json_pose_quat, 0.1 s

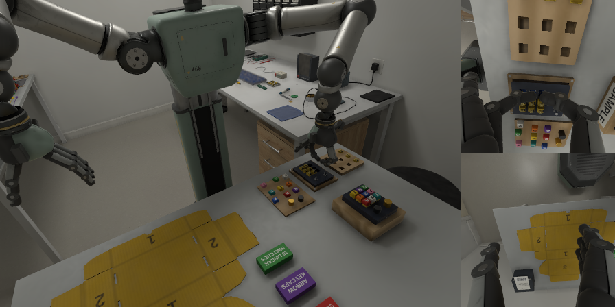R 420 -525 263, 0 0 -100, 0 100 0, 126, tips 0 -75 145, 23 74 147, 0 74 147, -23 74 147. L 476 216 43, 0 -1 -100, 100 2 0, 4, tips 0 12 129, 23 -96 135, 0 -10 131, -23 -97 134. Base. Camera 998 -339 603, -76 33 -56, 46 88 -10
{"right": {"position": [0.420, -0.525, 0.263], "rotation": [0.000, 0.000, -1.000, -0.001], "gripper": 0.126, "thumb": [0.000, -0.075, 0.145], "index": [0.023, 0.074, 0.147], "middle": [0.000, 0.074, 0.147], "ring": [-0.023, 0.074, 0.147]}, "left": {"position": [0.476, 0.216, 0.043], "rotation": [0.002, 0.701, 0.713, -0.002], "gripper": 0.004, "thumb": [0.000, 0.012, 0.129], "index": [0.023, -0.096, 0.135], "middle": [0.000, -0.010, 0.131], "ring": [-0.023, -0.097, 0.134]}, "base": [0.000, 0.000, 0.000]}

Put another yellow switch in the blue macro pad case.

{"right": {"rotation": [0.000, 0.000, -1.000, 0.000]}, "left": {"position": [0.489, 0.261, 0.043], "gripper": 0.005, "index": [0.023, -0.102, 0.130], "ring": [-0.023, -0.102, 0.130]}}
